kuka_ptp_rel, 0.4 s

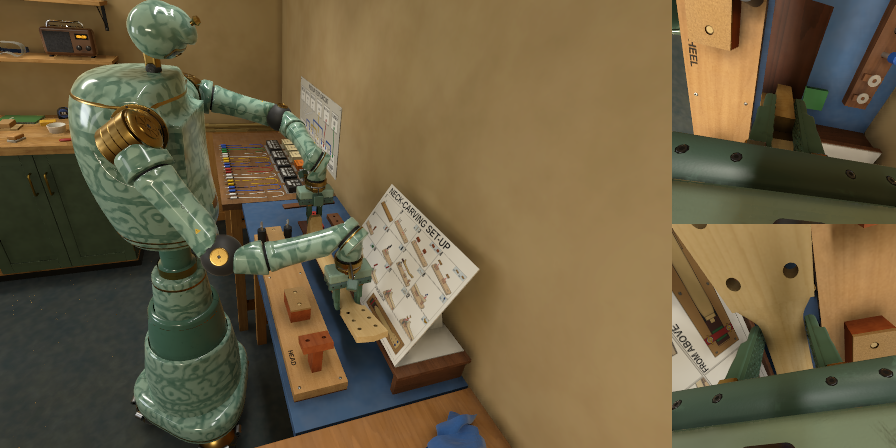R joints 39 25 -19 71 73 -120 -52, 527 -336 983, 7 1 -100, -98 -21 -7, 45. L joints 79 8 -96 78 108 -96 23, 456 0 1034, 1 1 -100, 98 21 1, 19. Torso joints 489. Base. Camera 368 -1052 1656, 13 85 -51, 99 -11 8

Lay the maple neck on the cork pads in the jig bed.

R: PTP_REL {A1 -4.06, A2 3.40, A3 1.50, A4 12.93, A5 10.42, A6 -11.57, A7 12.10}
R: GRIP(35.1)
L: PTP_REL {A1 3.98, A2 3.23, A3 -0.61, A4 10.80, A5 3.38, A6 -2.17, A7 8.03}
L: GRIP(0.0)
